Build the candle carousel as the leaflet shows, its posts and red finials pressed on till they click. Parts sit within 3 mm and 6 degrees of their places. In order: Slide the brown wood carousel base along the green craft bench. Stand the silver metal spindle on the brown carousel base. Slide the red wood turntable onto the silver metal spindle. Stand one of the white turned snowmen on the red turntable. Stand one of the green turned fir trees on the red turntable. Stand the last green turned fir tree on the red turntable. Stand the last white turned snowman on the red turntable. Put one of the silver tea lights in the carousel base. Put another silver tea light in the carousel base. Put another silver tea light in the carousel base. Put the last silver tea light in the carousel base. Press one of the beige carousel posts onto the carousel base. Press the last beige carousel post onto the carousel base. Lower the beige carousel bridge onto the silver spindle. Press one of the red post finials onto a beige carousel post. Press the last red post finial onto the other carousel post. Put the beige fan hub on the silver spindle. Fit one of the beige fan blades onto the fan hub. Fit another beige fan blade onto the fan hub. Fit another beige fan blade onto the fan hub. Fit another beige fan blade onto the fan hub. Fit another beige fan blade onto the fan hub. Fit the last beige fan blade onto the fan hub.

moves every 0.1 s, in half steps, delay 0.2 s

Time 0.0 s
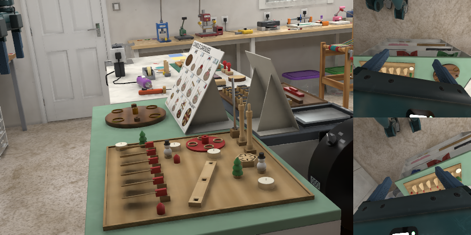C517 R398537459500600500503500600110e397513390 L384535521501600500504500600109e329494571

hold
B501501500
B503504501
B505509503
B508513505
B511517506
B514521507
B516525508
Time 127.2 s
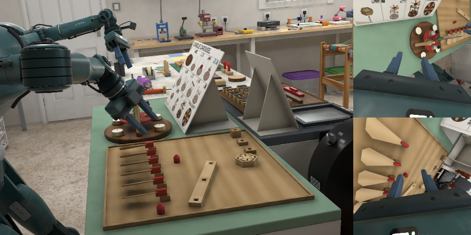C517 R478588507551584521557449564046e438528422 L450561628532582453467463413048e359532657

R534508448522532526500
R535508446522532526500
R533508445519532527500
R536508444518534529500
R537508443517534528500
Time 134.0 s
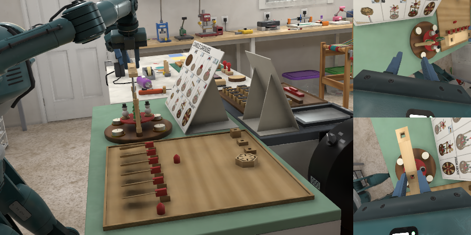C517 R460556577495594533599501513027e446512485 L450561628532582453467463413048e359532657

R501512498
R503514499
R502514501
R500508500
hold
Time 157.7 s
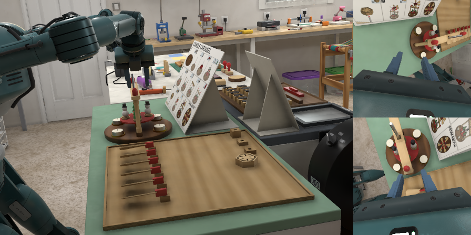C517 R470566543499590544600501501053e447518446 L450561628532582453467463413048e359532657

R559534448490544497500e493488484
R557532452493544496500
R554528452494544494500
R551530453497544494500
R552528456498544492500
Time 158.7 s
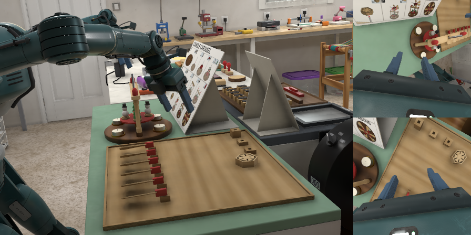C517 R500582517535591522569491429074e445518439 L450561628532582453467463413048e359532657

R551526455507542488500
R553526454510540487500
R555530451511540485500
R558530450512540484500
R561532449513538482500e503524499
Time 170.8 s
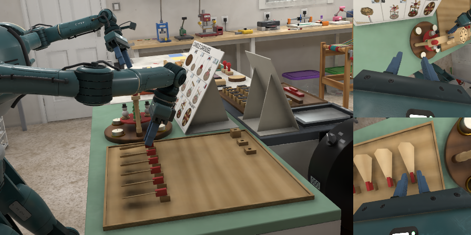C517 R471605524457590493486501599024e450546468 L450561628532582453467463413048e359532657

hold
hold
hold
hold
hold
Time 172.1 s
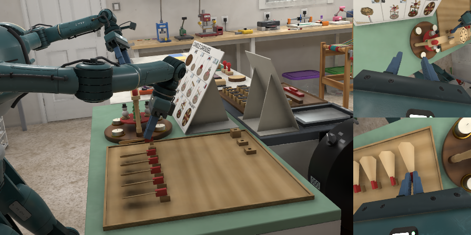C517 R471597524457590495490501600007e451542466 L450561628532582453467463413048e359532657

R500404509502566501500e499458449
R502408513502572501500e497458448
R501414519502574501500e494462453
R499422527502574501500e494466462
R499428534502574501500
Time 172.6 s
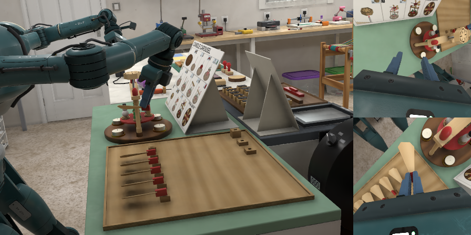C517 R471572527461590521548501588007e450531454 L450561628532582453467463413048e359531657

R497434542502574501500
R498440549501574498500
R495452557501574498500
R494460563500574500500
R494468568502574501500
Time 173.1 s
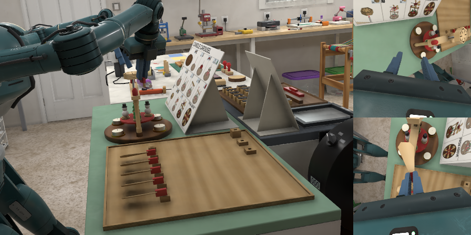C517 R471555539485590541593499537007e449522449 L450561628532582453467463413048e359532657

R492476571501574498500
R491482573501574498500
R492484576501574498500e488440567
R490486579501574498500
R487488584501574498500
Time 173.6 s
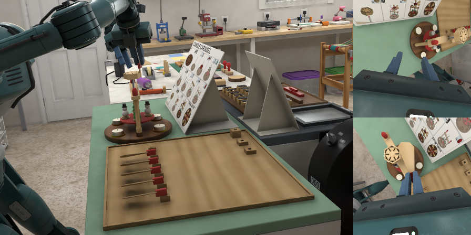C517 R469549558515590541595498470007e447508462 L450561628532582453467463413048e359532657

R484496585500568500500
R485506579500560500500
R489516556501538498500
R495524529501516498500
R500516509
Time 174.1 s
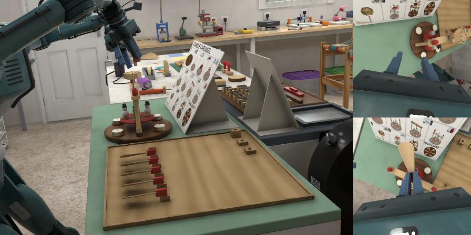C517 R465549579536590526565496424007e440500489 L450562629532582453467463413048e359532657

hold
hold
R500506500
R502512501503502499500
R502514501
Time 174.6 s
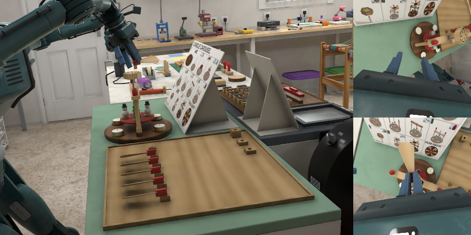C517 R465552580536589526564497423007e440501490 L450561628532582453467463413048e359532657

R500512500
R498512499
R499512497
hold
hold
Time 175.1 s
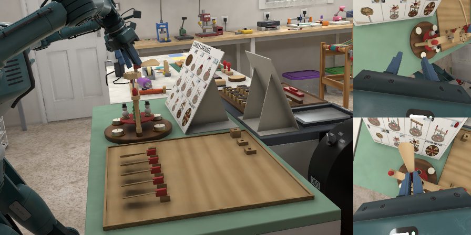C517 R465555580537589527563498422007e441502490 L450561628532582453467463413048e359532657

hold
R500504500
R500506500503502499500
R500508500504504500500
R503506499504504500500
R503504499
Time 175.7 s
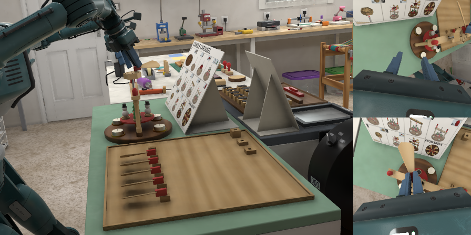C517 R465557580537589528562498422007e441502489 L450561628532582453467463413048e359532657

R500502500
hold
hold
hold
R500502500500500500514
R500502500500500500504
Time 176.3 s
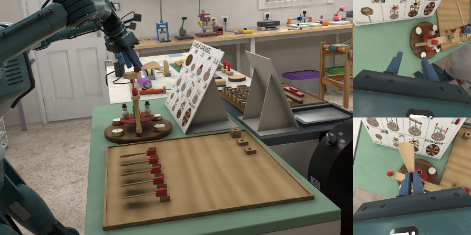C517 R465557580538588528561500421007e441502489 L450561628532582453467463413048e359532657

hold
hold
hold
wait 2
R492480493
R484464484500500500513
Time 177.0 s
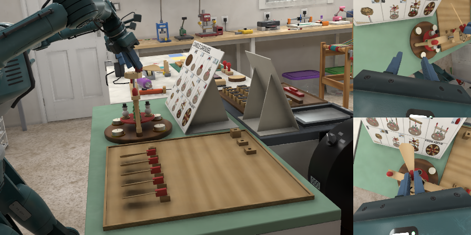C517 R465557580538588528561500421011e441503489 L450561628532582453467463413048e359532657

R480466459500504500500
R479484435500508500500
R482510419501512498500
R484534411499514497500
R486546407499518497500e503492433
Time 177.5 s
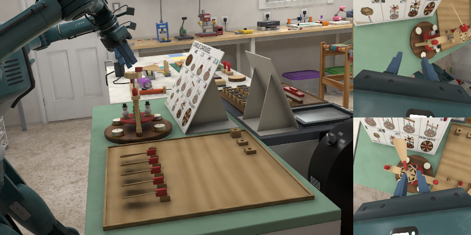C517 R460554565540588526556499417024e441497477 L450561628532582453467463413048e359532657

R487550408499520497500e500492438
R489552409499520497500e500498443
R494552412500520496500e500504443
R502554411500522496500
R506556412501522494500
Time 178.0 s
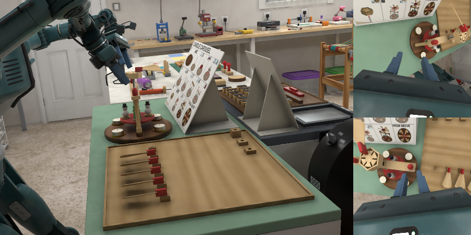C517 R457566542547586520542498409024e442496460 L450561628532582453467463413048e359532657

R513560416501520494500
R518562418503520495500
R525562422503518495500e502532451
R532564426501518494500e502534455
R536564435500514496500e504542461
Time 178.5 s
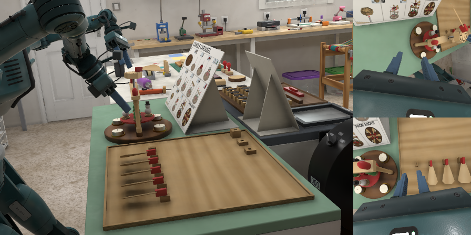C517 R461582520555583512524499403024e443504446 L450561628532582453467463413048e359532657

R535562446502512497500e503544465
R530550467e504534481
R522536485501504498500
R512516495
R503506499
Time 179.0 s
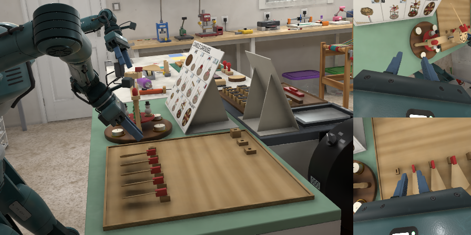C517 R469596508558581509515500401024e444513438 L450561628532582453467463413048e359532657

hold
hold
R511512501
R520524502
R521530503
R519526504
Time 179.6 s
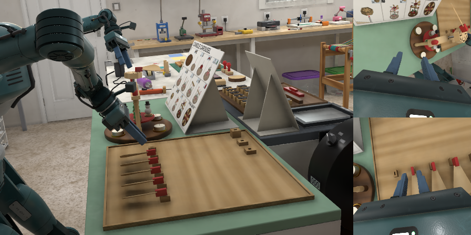C517 R472599508558581508514500401024e444516439 L450561628532582453467463413048e359532657

R517522503
R515520502498500499500
hold
R502504501
hold
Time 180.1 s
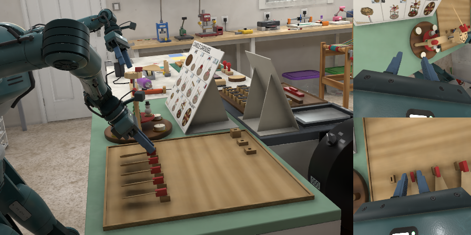C517 R476605509558581508514499401024e446520441 L450561628532582453467463413048e359532657

R500500500500500500476
hold
hold
hold
hold
hold
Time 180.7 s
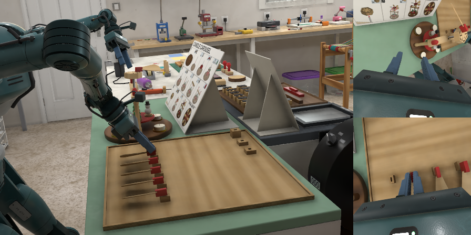C517 R476605509558581508514499401007e446520441 L450561628532582453467463413048e359532657

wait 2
R500498500
R499492502e499488502
R499476502e496478500
R497456505502498501500e490468497
R484436521501494503500
R472424537499490502500
